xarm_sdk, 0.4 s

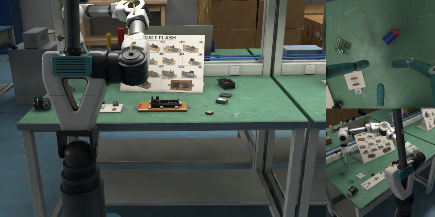R 582 151 910, -1 -1 -100, 78 -62 0, 50, tips 0 -32 199, 27 15 199, -27 16 199. Base. Camera -1201 -417 1398, 93 8 -35, 8 -100 -2
arm.set_servo_cartesian([581.5, 151.4, 910.0, -179.7, 0.8, 51.5])
arm.set_gripper_position(242)
arm.move_thumb(0.0, -31.7, 199.2)
arm.move_index(26.7, 15.2, 199.4)
arm.move_middle(-27.4, 15.6, 199.4)
base.move(0.0, 0.0, 0.0)

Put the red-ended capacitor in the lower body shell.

arm.set_servo_cartesian([620.8, 202.3, 859.3, -179.9, -0.1, 33.8])
arm.set_gripper_position(243)
arm.move_thumb(0.0, -31.2, 199.8)
arm.move_index(27.7, 16.0, 200.0)
arm.move_middle(-27.2, 15.4, 199.9)
